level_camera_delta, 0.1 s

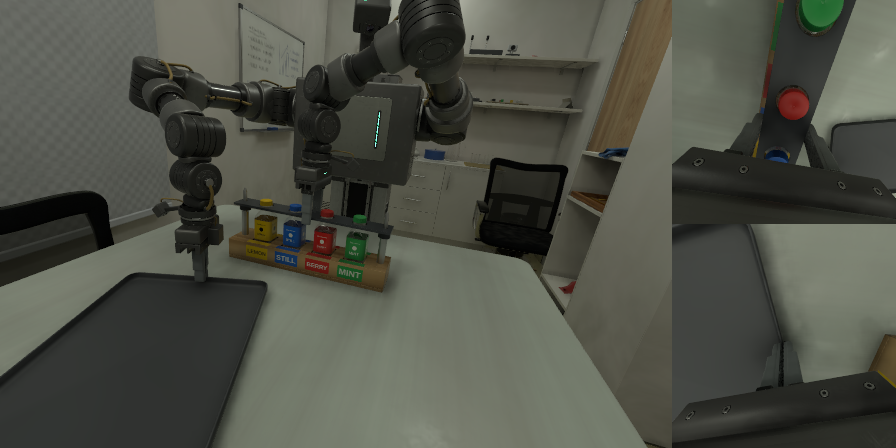R -258 347 601, 0 100 0, -1 0 100, 3. L -38 235 724, -1 100 -1, -30 -1 -95, 55. Base. Camera 370, 3 33 94, 100 -9 0

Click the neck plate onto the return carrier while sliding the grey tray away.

R502499504500521500497 L500500500499500500490 B500500500
